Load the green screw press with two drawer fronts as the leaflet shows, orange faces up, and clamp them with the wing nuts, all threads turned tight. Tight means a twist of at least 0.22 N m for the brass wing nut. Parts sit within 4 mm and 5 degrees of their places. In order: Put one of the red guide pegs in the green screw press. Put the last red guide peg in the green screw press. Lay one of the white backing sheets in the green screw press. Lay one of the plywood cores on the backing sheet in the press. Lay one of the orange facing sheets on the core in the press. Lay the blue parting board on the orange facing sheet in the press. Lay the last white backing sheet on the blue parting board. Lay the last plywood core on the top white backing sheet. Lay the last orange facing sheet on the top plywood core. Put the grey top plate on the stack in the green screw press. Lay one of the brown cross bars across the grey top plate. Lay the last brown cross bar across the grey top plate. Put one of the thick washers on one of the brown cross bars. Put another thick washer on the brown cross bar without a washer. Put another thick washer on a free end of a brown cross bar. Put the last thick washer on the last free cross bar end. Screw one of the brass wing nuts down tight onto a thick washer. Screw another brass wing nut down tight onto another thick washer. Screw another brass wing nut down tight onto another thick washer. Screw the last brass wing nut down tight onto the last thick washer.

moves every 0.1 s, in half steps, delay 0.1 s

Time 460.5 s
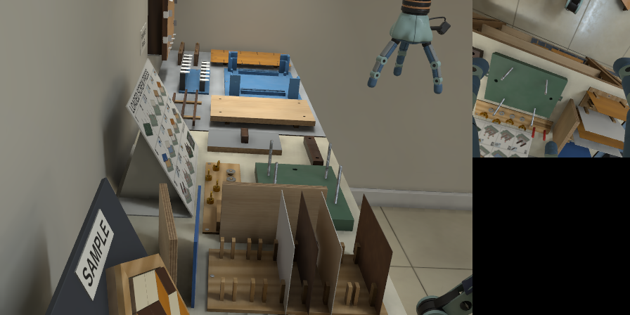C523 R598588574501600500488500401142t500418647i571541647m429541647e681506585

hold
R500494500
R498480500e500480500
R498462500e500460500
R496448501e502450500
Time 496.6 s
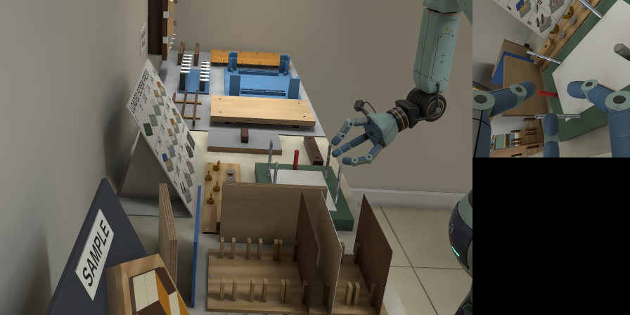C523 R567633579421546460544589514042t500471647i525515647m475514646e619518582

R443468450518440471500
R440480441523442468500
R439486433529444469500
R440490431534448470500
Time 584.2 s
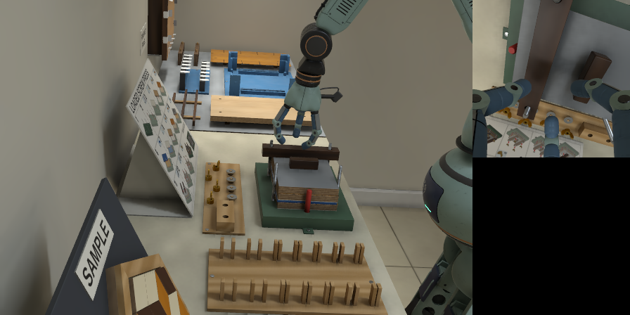C523 R539634591488599508467504406051t500466647i528517646m472517647e597502574

R404496430484564527500
R402508430478566526500
R403516434476566526500
R401528437472566525500
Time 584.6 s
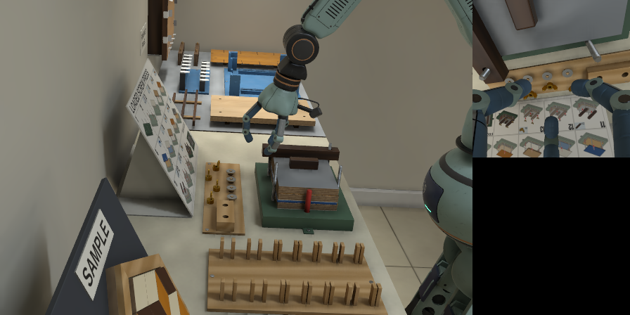C523 R515634574471596506424481438051t500466647i529517646m471517646e589508568

R397536435469566523500
R397544437467564521500
R404546442465560520500
R424538457472548515500
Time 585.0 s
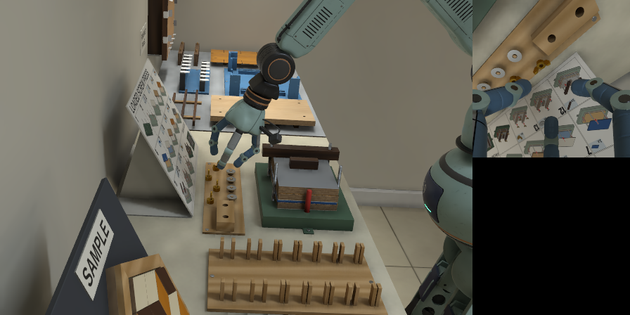C523 R496641562460592502410461480052t500466647i529517646m471517646e577521563

R449528470480532511500
R473516486489516508500
R491506497
hold
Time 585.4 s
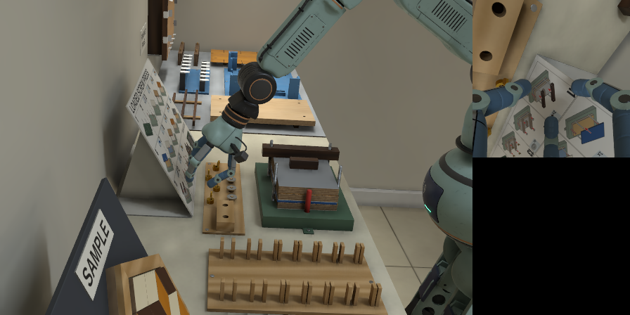C523 R486646557454589499411454504052t500466647i529517646m471517646e573526561

hold
R500500500
B499504500
B499509500
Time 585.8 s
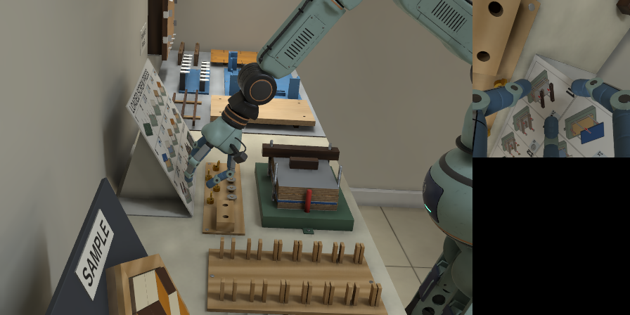C523 R486646556454589499411454503052t500466647i529517646m471517646e573526561

B498514500
B497519500
B497523500
B496526500
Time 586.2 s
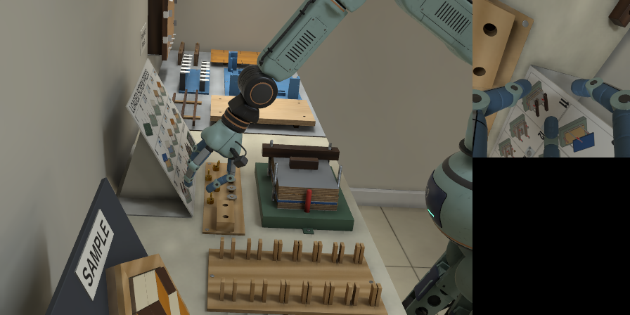C523 R486646549454589499411454503052t500466647i529517646m471517646e573526553

B496530500
B495533500
B495534500
B495536500
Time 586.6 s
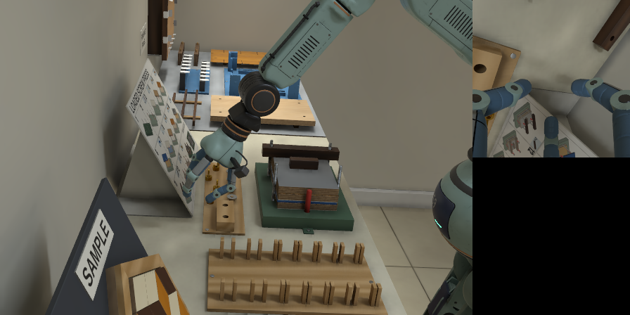C523 R486646534454589499411454503052t500466647i529517646m471517646e573526539

B495537500
B494538500
B494537500
B495536500
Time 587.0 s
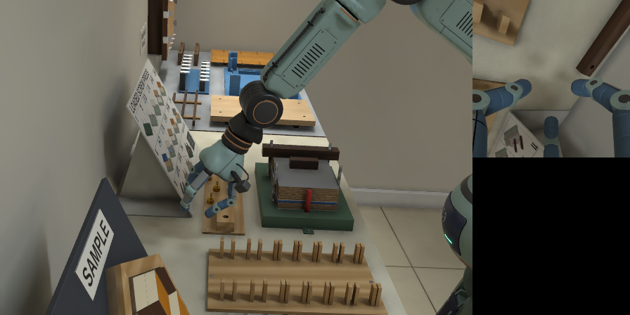C523 R487646518454589499411454503052t500466647i529517646m471517646e574526522

B495534500
B495533500
B496530500
B496527500
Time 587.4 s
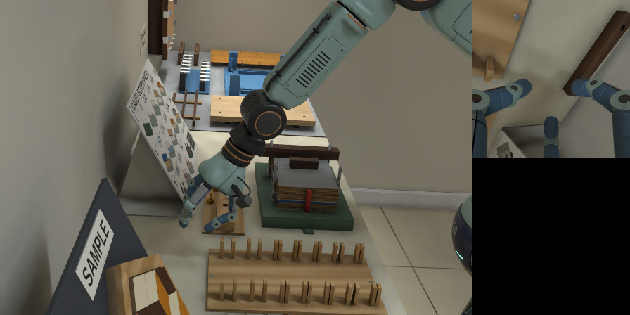C523 R487646503454589499411454503052t500466647i529517646m471517646e574526508

B496523500
B497519500
B498515500
B499511500
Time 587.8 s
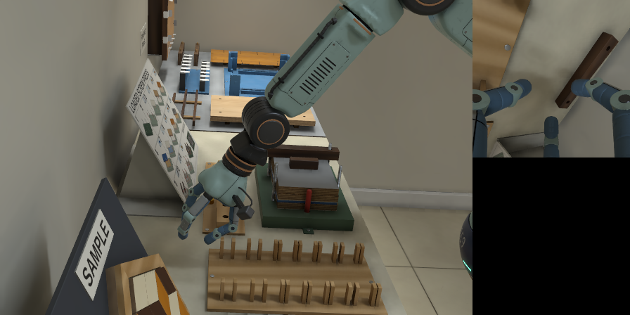C523 R487646495454589499411454503052t500466647i529517646m471517646e574526499

B499506500
hold
hold
hold
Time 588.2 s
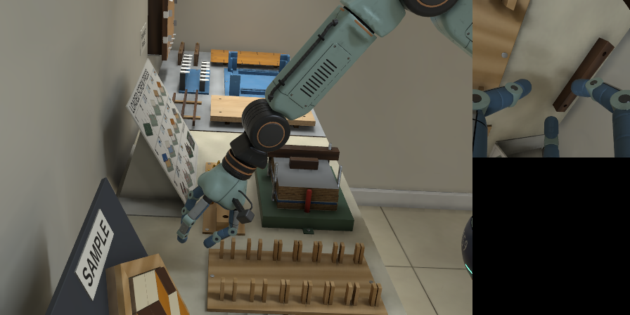C523 R487646493454589499411454503052t500466647i529517646m471517646e574526498

hold
hold
R478506499
R451510500
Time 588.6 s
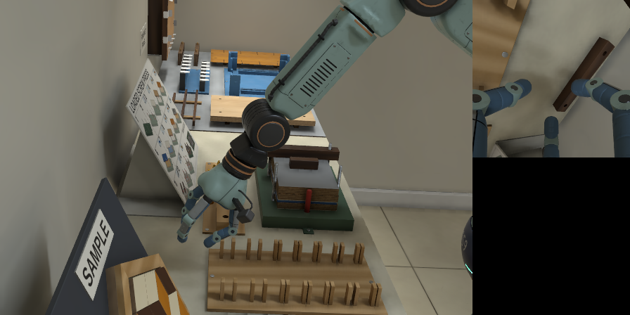C523 R486647493454589499411454503052t500466647i529517646m471517646e573527498

R429516499
R417518499500500502500
R413520498
R415518497
